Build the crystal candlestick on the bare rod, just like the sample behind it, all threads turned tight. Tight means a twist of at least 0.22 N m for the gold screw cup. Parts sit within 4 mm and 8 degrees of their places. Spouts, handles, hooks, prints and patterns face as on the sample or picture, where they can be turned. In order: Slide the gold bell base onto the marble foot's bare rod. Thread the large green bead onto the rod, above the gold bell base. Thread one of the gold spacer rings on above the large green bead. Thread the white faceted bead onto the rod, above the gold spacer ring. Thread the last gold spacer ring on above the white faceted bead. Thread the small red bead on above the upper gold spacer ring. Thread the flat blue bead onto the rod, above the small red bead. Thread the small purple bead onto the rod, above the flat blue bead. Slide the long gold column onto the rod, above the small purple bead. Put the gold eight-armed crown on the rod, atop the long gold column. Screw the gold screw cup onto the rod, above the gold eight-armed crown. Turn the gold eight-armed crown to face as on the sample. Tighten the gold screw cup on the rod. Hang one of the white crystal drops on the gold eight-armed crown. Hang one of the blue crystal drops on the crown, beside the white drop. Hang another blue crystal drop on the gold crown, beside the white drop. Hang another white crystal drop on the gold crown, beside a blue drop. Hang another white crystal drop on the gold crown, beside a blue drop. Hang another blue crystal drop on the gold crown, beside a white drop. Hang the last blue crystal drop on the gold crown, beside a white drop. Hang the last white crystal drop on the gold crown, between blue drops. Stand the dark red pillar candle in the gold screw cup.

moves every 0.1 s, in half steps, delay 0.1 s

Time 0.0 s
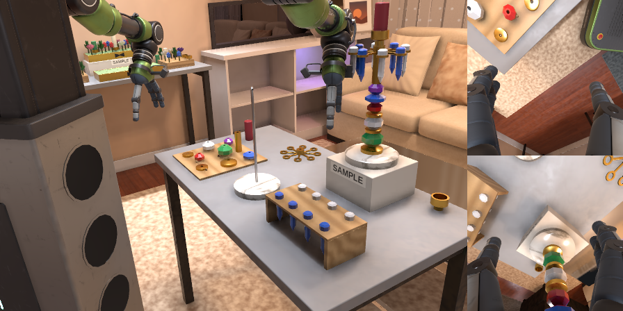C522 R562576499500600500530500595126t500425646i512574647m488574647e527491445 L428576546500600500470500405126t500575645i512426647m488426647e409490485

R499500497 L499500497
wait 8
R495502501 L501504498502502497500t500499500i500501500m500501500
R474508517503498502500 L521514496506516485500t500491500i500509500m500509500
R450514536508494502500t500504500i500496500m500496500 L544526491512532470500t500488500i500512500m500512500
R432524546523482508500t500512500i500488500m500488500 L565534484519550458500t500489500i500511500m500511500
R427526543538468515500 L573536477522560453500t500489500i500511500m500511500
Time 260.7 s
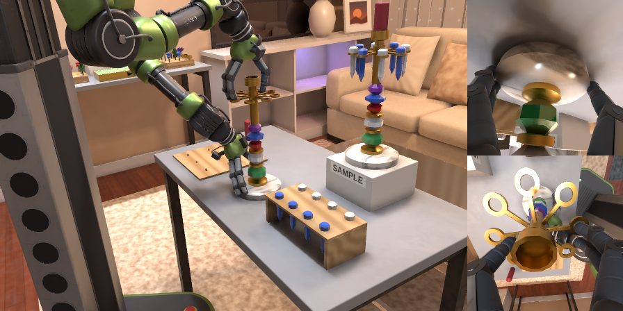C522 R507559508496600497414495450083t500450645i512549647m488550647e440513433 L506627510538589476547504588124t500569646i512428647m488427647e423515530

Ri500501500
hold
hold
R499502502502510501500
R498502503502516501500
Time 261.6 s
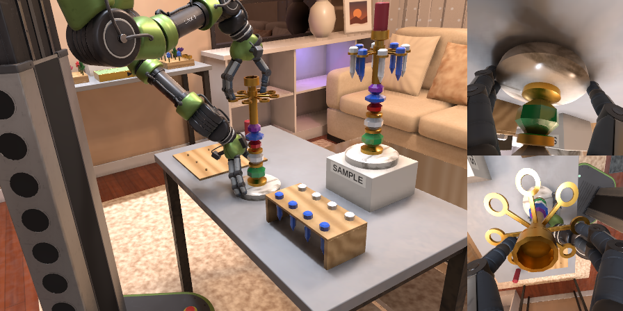C522 R507559508496600498410495457082t500451646i512550646m488550647e441513434 L506627510538589475549504587124t500569646i512428647m488427647e422515530

R498502503502524501500
R499504502502520501500t500495499
hold
Rt500495499
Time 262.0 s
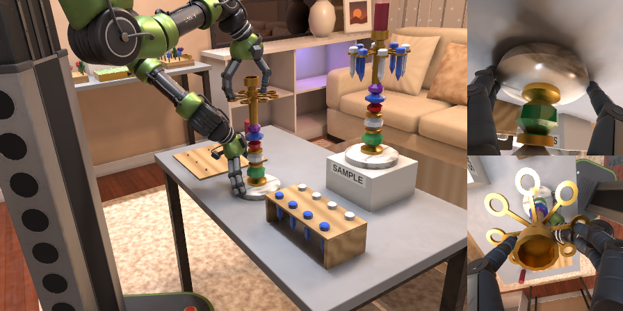C522 R507559509496600498407495463081t500451646i512548646m488550647e441512435 L506627510538589475549504587124t500568646i512428647m488427647e422515530

R499504502501514498500t500494499
hold
Rt500494499i500503501
hold
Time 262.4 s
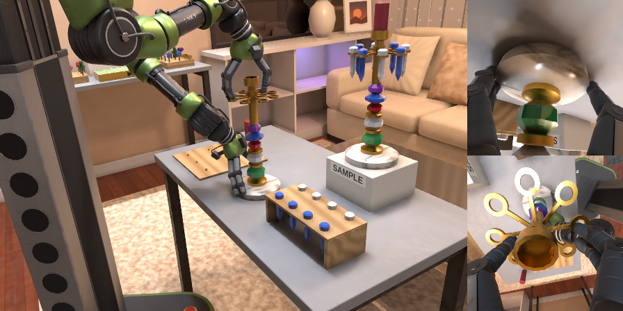C522 R507559509495600498407495465081t500451646i512548646m488550647e441512435 L506627510538589475549504587124t500568646i512428647m488427647e422515530

R500504500501508498500t500494499i500504501
R500504500501500498500i500505500
R498502499501492498500t500492499i500507500m500501500
R498496499501490498500t500491499i500508500
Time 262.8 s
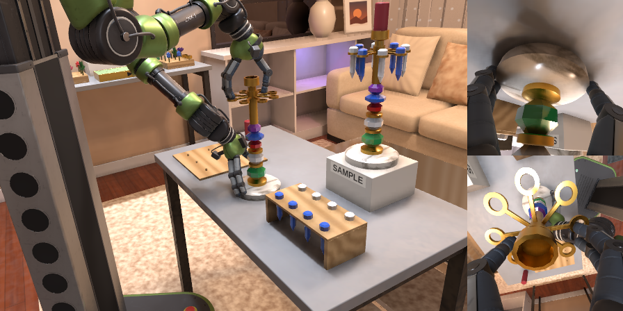C522 R507559509495600498406495466082t500450646i512548647m488550647e441512435 L506627510538589475549504587124t500568646i512428647m488427647e422515530

R498490499i500508500
R500482500i500508499
R501476498t500501500i500500499m500496500
R504476498501500498500t500512500i500491499m500489499
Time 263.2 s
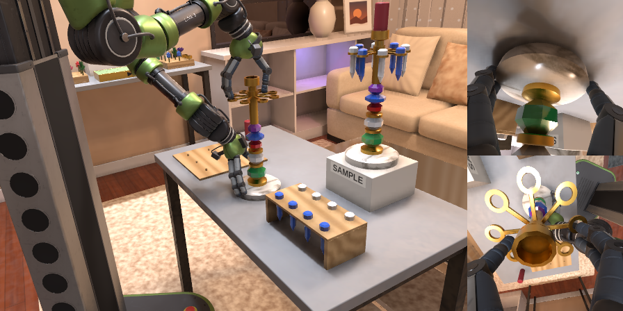C522 R507558509495600498408495462088t500446645i512552647m488551647e441513435 L506627510538589475548504588123t500568646i512428647m488427647e422515530

R506480494502500497500t500513500m500489500
R506484494t500512500i500488500m500489500
R507484492502498497500t500505500i500495500m500495500
R508484493503498495500t500505500i500495500m500496500
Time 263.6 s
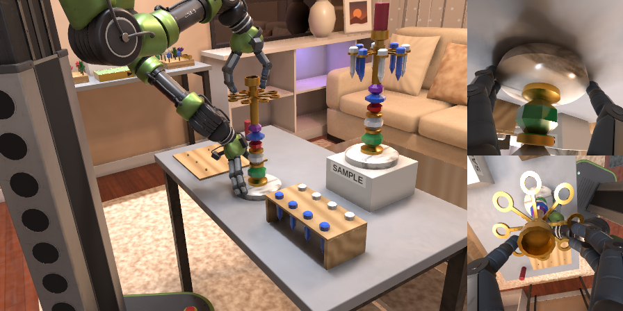C522 R507554508497600498408496462068t500457645i512544646m488540647e441513435 L506627510539589476547504588123t500568646i512428647m488427647e422515530

R508484493t500504500i500495500
R508484493503498495500t500506500i500495500m500495500
R507486492t500517497i500486499m500486498
R504490493t500504500i500497500m500497500
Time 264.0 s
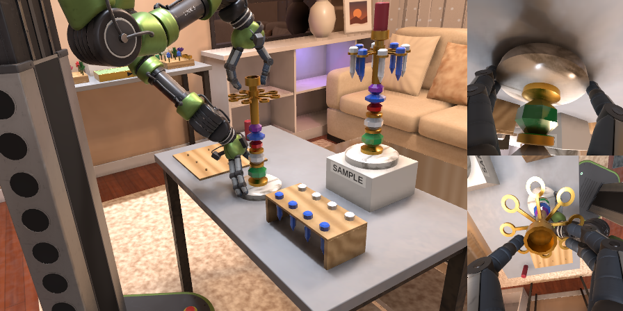C522 R509551507499600500408499461057t500463645i512538646m488536647e441513434 L506627510539589476546504589123t500568646i512428647m488427647e423515530

Rt500496500i500501500m500503500 Li500533506
Rt500492501
hold
Rt500498500
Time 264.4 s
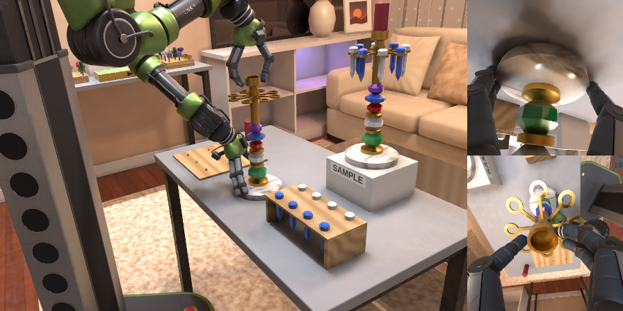C522 R510550507500600500408500460053t500464645i512535646m488534646e441513434 L507627510539589476546504589123t500568646i512428647m488427647e423515530

hold
Rt500504500i500496500m500496500
R503500499500494500500t500505500i500495500m500495500
R505500499500490500500t500509500i500492500m500492500
R505500499501490498500t500512500i500488500m500488500
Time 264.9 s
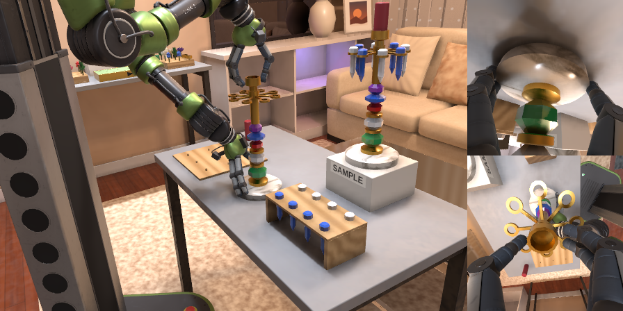C522 R510550507500600500409500459049t500466645i512532646m488532646e441513434 L507627510539589476546504589123t500568646i512428647m488427647e423515530

Rt500512500i500489500m500489500
Rt500507498i500495499m500495499
R498502496500498500500t500515495i500490497m500490497
Rt500525489i500481493m500482493
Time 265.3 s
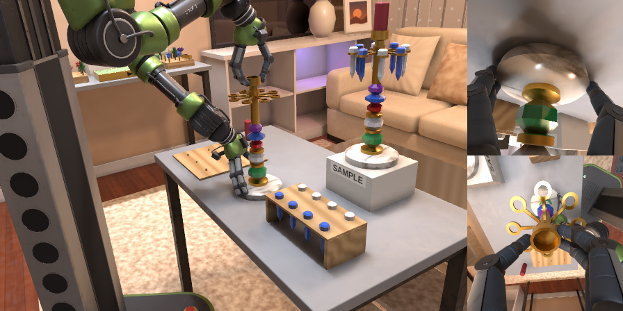C522 R511549507501600501410501456034t500473646i512525647m488525647e441513433 L507627510539589476546504589123t500568646i512428647m488427647e423515530

Rt500527488i500480493m500480493
R497500498500502500500t500529487i500477492m500478492
R497500498500504500500t500528488
R497500498500510500500
R497500498500514500500
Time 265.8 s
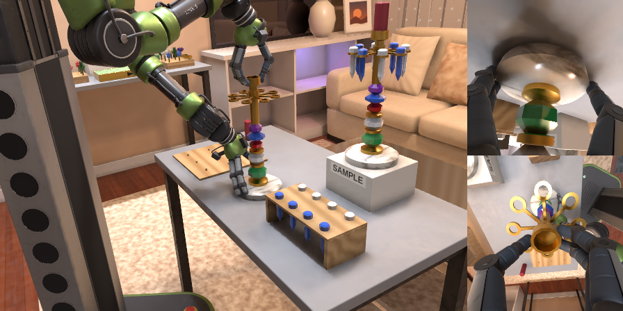C522 R511550507500600500410500456031t500475644i512524646m488524646e441513433 L507627510539589476546504589123t500568646i512428647m488427647e423515530

R497500498498518499500
R497500498500520500500
R497500498500522500500
R498500499501524498500
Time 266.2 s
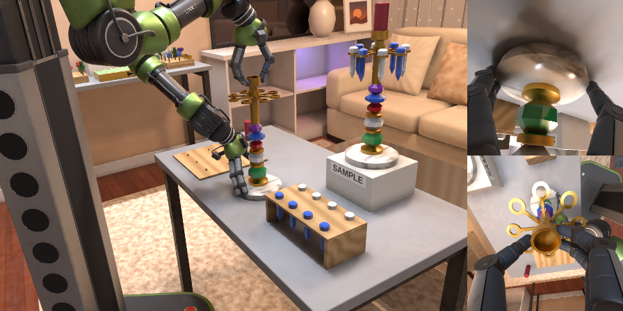C522 R511550507500600500407500463031t500475644i512524646m488524646e441513434 L507627510539589476547504588123t500568646i512428647m488427647e423515530

hold
hold
R497500501500508500500
hold
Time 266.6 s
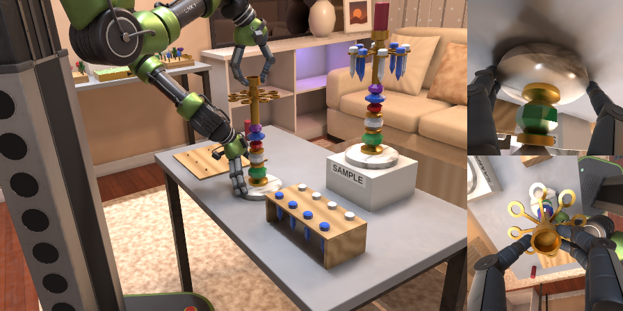C522 R511550506500600500404500471031t500475644i512524646m488524646e441512435 L507627510538589476547504588123t500568646i512428647m488427647e423515530

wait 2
Rt500521492i500483495m500482495
Rt500507498i500494499m500494499
Rt500499500i500501500m500501500
Rt500498500i500502500m500502500
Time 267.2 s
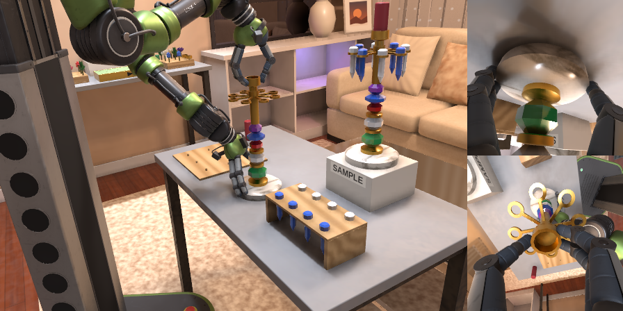C522 R511550506500600500404500472033t500474644i512524646m488525646e442512435 L506627510538589475548504588123t500568646i512428647m488427647e422515530

R497500501t500497500i500503500m500503500
Rt500497500i500504500m500504500
Rt500495500i500505500m500505500
hold
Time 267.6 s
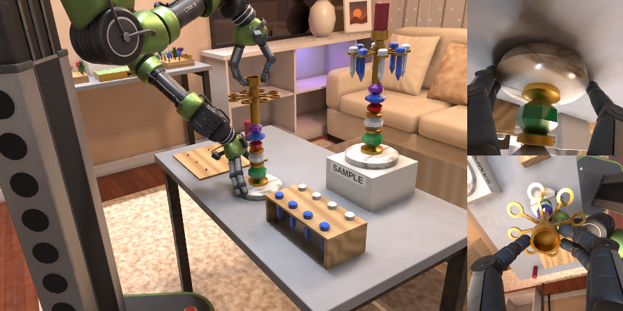C522 R511550507500600500404500473041t500470645i512528646m488528646e442512435 L506627510539589476547504588123t500568646i512428647m488427647e423515530

Rt500497501
hold
Rm500501500
hold
Lt500474504i500524505m500520505
Lt500492502i500508502m500506502
R498500499 Lt500501500i500499500m500499500
Lt500502500i500498499m500498499
Lt500503501i500497499m500497499
Lt500504501i500497498m500496498
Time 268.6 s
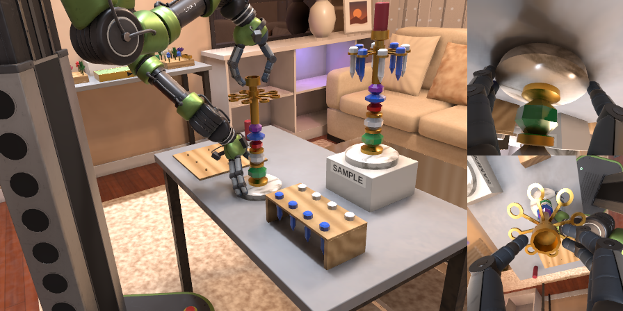C522 R511549507500600500404500473048t500467646i512532646m488532646e442512435 L506628510539589476546504589126t500570645i512425646m488425646e423515530

Lt500513495i500489493m500489493
Li500491494m500491494
Li500495497m500496497
hold
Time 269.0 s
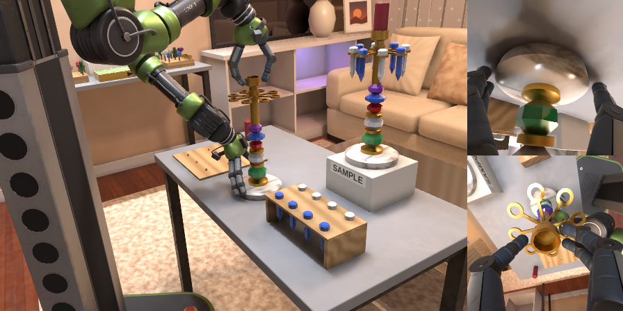C522 R511549507500600500404500473048t500467646i512532646m488532646e442512435 L506628510539589477546503589126t500581643i512418642m488417641e423515530

hold
R497500498
R497498498
R497496498
R498494499
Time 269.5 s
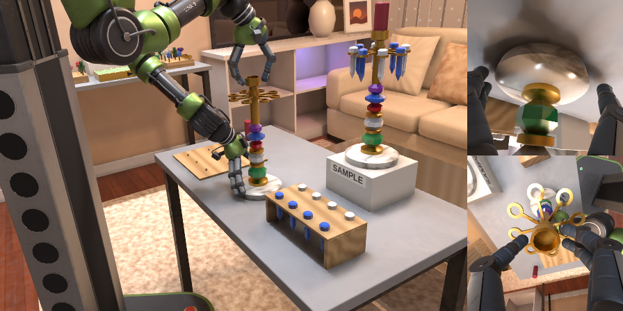C522 R511549507500600500404500473048t500467646i512532646m488532646e442512435 L507628510539589477546503589126t500584640i512417641m488417641e423515530

R498496499
hold
hold
hold
R499470497 L480484507
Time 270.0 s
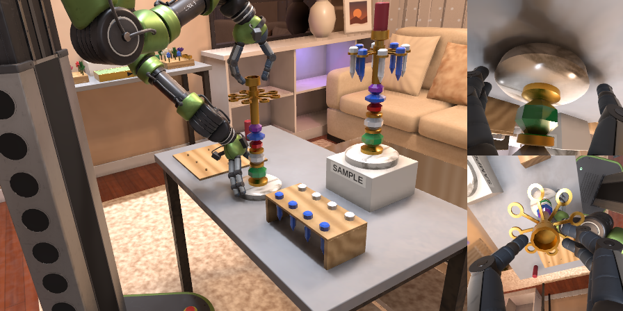C522 R511548507500600500404500473048t500467646i512532646m488532646e442512435 L507628510539589477546503589126t500584640i512417641m488417641e423515530

R499446490t500504500i500496500m500496500 L461464517t500493504i500504503m500503502
R503454458500502500500t500505500m500495500 L437438529502500501500t500486505i500512505m500511506
R509486420500504500500t500505500i500495500 L426418536t500486505i500513505
R515526389500506500500t500505500i500495500m500495500 L421402538503498502500t500489502i500512503m500510504
